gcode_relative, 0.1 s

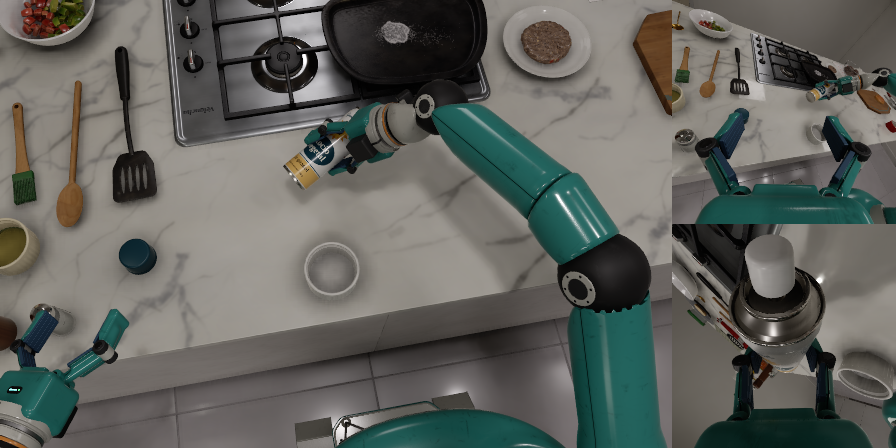R 636 83 116, 22 63 -74, -65 -47 -60, 51. L 390 406 281, 86 -37 -36, -23 -90 38, 96. Camera 200 142 954, 35 -6 -94, -17 -98 0

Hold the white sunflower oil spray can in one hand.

T1 G91 G1 X-2.4 Y0.4 Z1.5 A-0.6 B-2.6 C3.3 S41.4
